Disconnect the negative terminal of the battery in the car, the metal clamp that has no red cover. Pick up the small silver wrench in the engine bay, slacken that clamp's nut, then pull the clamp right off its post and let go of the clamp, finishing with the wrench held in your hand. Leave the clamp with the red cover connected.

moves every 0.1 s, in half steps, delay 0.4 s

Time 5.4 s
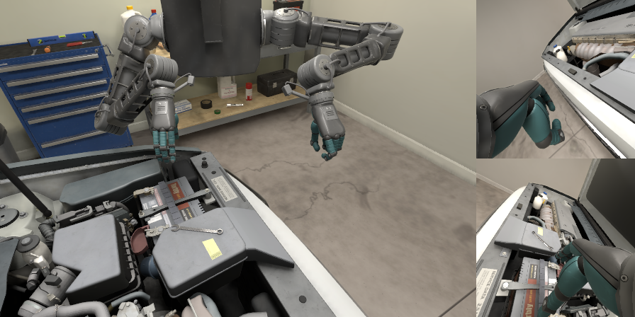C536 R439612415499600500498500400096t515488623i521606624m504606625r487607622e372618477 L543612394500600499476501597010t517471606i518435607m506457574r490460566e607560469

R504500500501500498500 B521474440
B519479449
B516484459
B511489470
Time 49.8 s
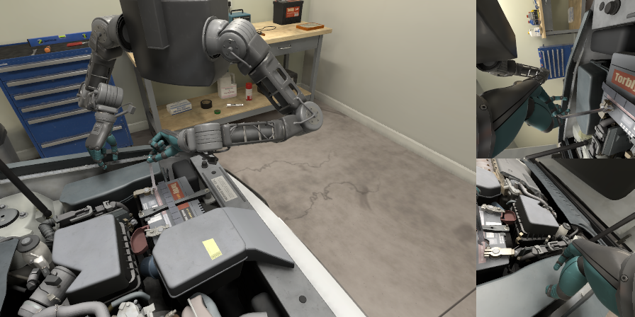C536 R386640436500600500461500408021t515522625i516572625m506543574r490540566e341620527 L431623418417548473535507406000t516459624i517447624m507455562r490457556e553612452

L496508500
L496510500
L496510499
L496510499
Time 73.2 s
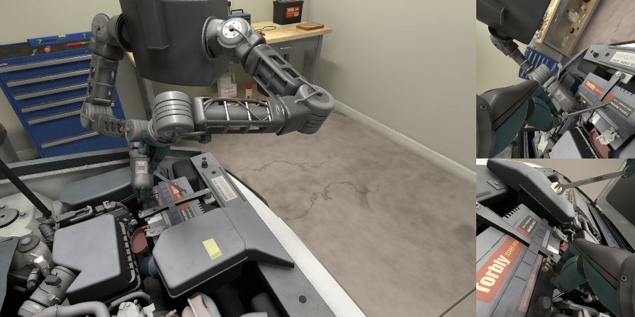C536 R422658407479598495526500403000t514542622i517551623m506545563r490543555e359625493 L443607386459590483535498406000t516459624i517448624m507455563r490457556e545580408

R505492498500500500500
hold
Rt509527485
hold
hold
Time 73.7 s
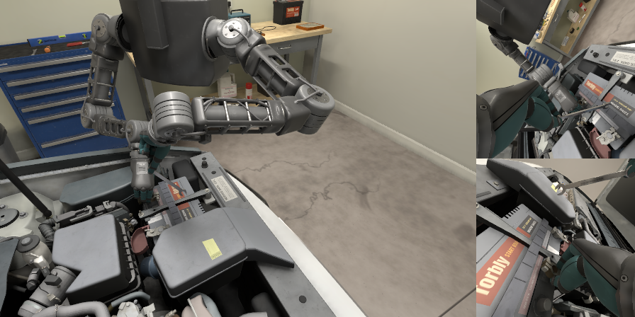C536 R422658407479598495526500403000t514542622i517551623m506545563r490543555e359625493 L443607386459590483535498406000t516459624i517448624m507455563r490457556e546580408

R507500499t506520491i503481491
Rt502505498i501495498
Rt500498500i500502500
Rt500496500i499504500
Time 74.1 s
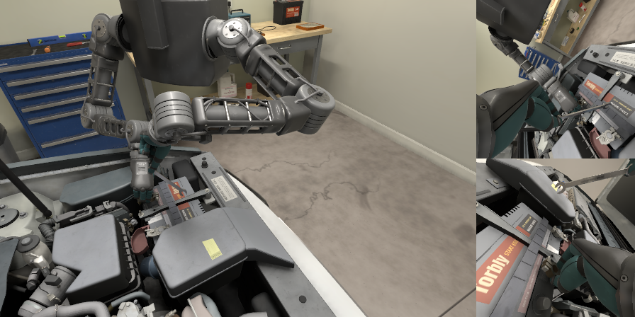C536 R421658407478597495526501403000t515543622i517551623m506545563r490543555e359625493 L443607386459590483535498406000t516459624i517448624m507455563r490457556e546580408

R507494499t501495500i499505500m500500501r500500501
Rt502484501i498517501m500500502r500498505
Rt503483501i498518501m500499507r500497506
Rt502484500i498517500m500499504r500497507
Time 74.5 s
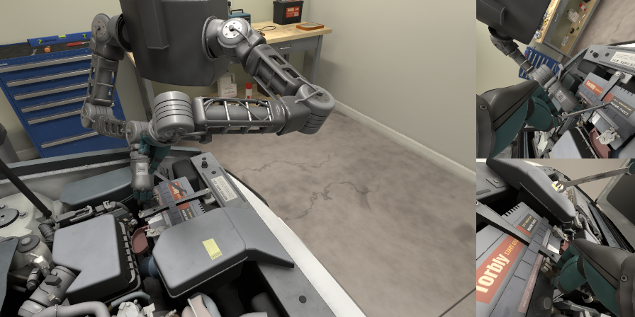C536 R421659407478598495526501403000t514540622i517553624m506545563r490543555e359625493 L443607386459590483535498406000t516459624i517448624m507455563r490457556e546580408

Rt500494500i499505500m500499508r500499506
Rt500501500
Rt499504501i500501501m500500505
R503494497498500499500i500500501
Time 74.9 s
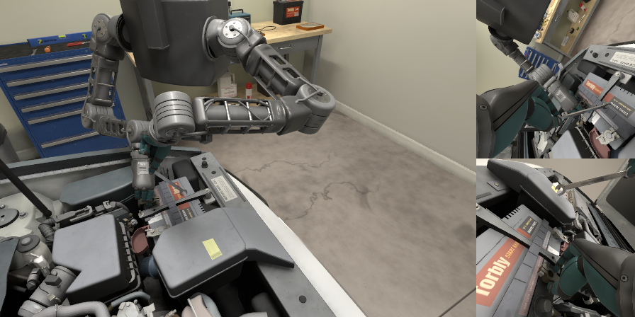C536 R423658407479598494526500404021t515522624i515572625m506544567r490540560e359625493 L444607386460590483535498406000t516459624i517448624m507455563r490457556e546580408

R504488500497500497500r500500501
R504478501
R498474506
R493470508
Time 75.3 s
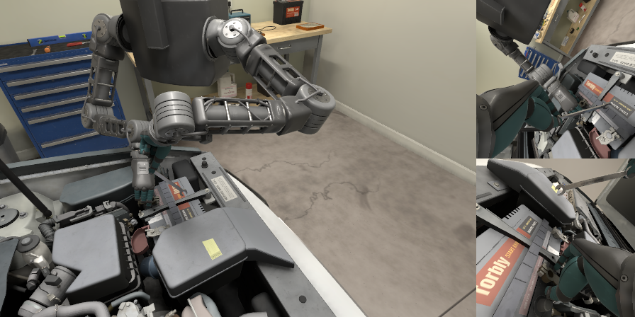C536 R422658407479598495526500404023t515520624i515572625m506543573r490540565e359625493 L444607386460590483535498406000t516459624i517448624m507455563r490457556e546580408

R488464513
R483448521
R477434530
R474428533
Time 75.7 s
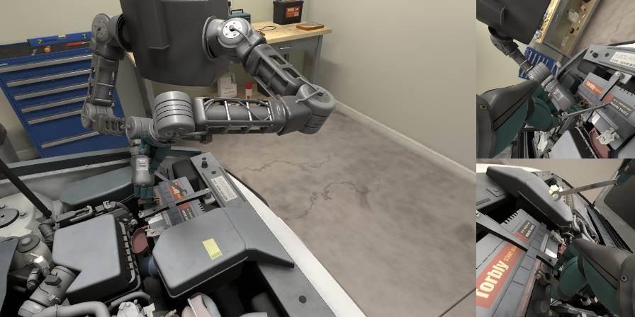C536 R423654407481598493526498404022t515521624i515573626m506544574r490540566e358625493 L444607386459590483535498406000t516459624i517448624m507455563r490457556e546580408

R475432531
R481448525
R488468514
R495486507
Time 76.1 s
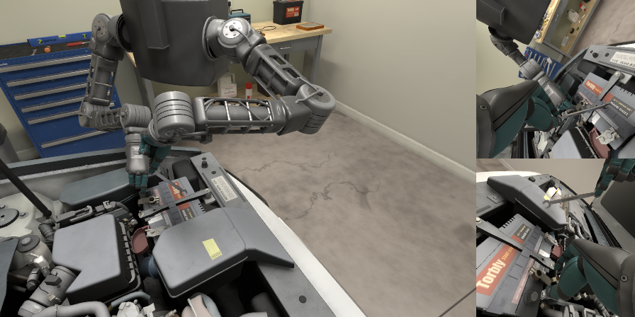C536 R419642412481598493526498404022t515521624i515573626m506544574r490540566e355624494 L444607386459590483535498406000t516459624i517448624m507455563r490457556e546580408

hold
hold
hold
hold
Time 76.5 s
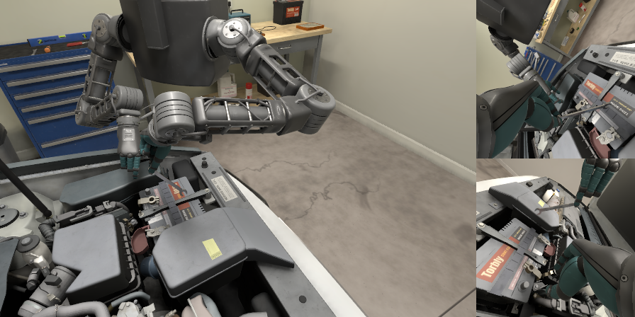C536 R416633416481598493526498404022t515521624i515573626m506544574r490540566e353623494 L444607386459590483535498406000t516459624i517448624m507455563r490457556e546580408

hold
R497500497
hold
hold
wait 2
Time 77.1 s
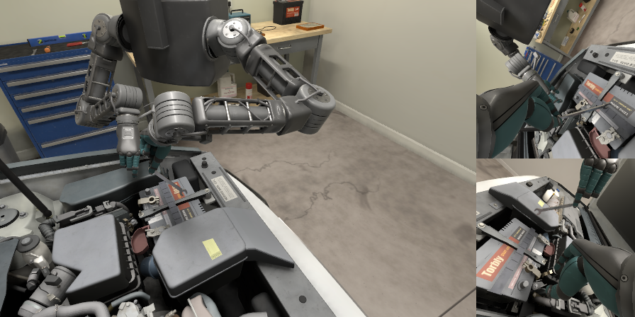C536 R416633416481598493526499404022t515521624i515573626m506544574r490540566e353623493 L444607386460590483535498406000t516459624i517448624m507455563r490457556e546580408

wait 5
Lt502486494i503514494
hold
hold
hold
Li500513494
Lt501487494i500512494
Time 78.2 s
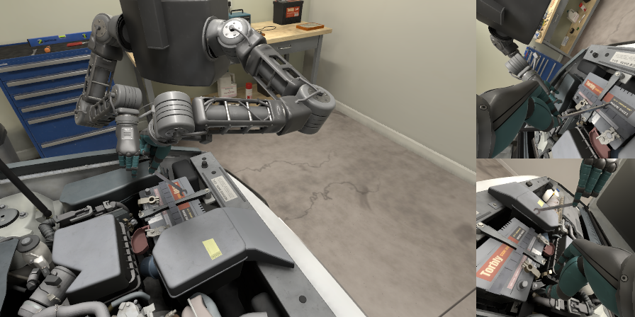C536 R415633416481598493526499403022t515521624i515573626m506544574r490540566e353623493 L444607386459590483535498406000t517459624i518448624m507455563r490457556e546580408

Lt502487495i499513494
hold
Lt503487495i498513494
Lt504487495i499513494
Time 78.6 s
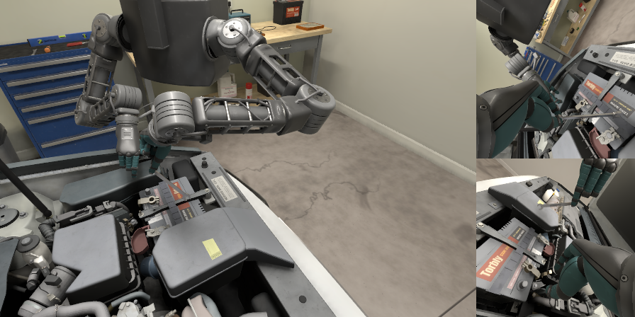C536 R415633416481598493526499403022t515521624i515573626m506544574r490540566e353623493 L444607386459590483535498406000t517459624i521448624m507455563r490457556e546580408

hold
hold
Li498513493
Lt504486494
hold
Lt505486495i494512494
Lt506487495i493512494
hold
Lt507487495
hold
Lt507488495i494511494
Lt507487494i494512493
hold
Li497512494
hold
hold
Lt506487495
hold
hold
hold
Li497511494
Lt506487494
hold
hold
hold
hold
Lt505488495
hold
hold
hold
Li497510495
hold
Lt505489495
hold
hold
hold
hold
hold
hold
hold
Lt505489495
hold
hold
hold
hold
hold
Li497509495
hold
hold
hold
hold
Lt504490495
hold
hold
hold
Li496508496
hold
hold
hold
hold
hold
hold
hold
hold
Li497508496
hold
hold
Lt504490496
hold
hold
hold
hold
hold
hold
hold
hold
hold
Lt504491495
hold
Li497507496
hold
hold
hold
hold
hold
hold
hold
hold
Lt503491497
hold
hold
hold
hold
Lt504491496
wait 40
done
